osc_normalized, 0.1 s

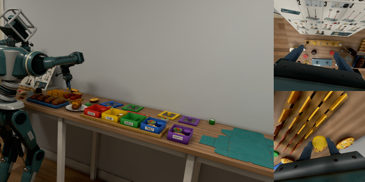R 507 -118 80, 18 -11 -98, 56 83 1, 47. L 498 421 279, 0 0 -100, -18 -98 0, 102. Base. Camera -1137 -1496 585, 90 38 -23, 41 -91 10

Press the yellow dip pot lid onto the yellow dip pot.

[-0.061, -0.176, 0.016, -0.004, -0.002, -0.025, 0.31, 0.000, 0.000, 0.000, 0.000, 0.000, 0.000, -0.85, 0.000, 0.000, 0.000]
